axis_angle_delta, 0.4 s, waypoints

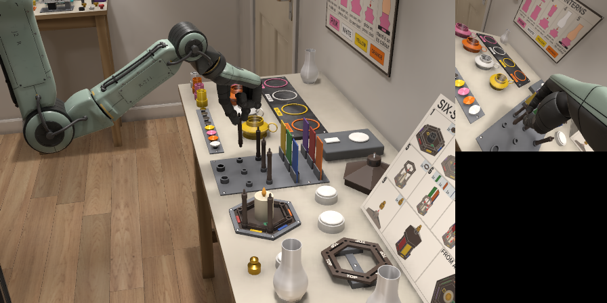R 558 -1 992, 8 0 -100, 99 10 8, 0, tips 20 41 149, 22 67 151, 8 52 81, -13 49 72. Base. Camera 20 -1108 1556, 36 80 -47, 90 -43 -3

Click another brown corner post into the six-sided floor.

position: -1.3 -8.7 1.6; rotation: 0.02 0.03 -1.00 11.7; gripper: 0.0; thumb: 0.1 1.0 -0.3; index: 0.2 -1.0 -0.4; middle: 0.0 0.1 -0.5; ring: 0.0 0.2 -0.4
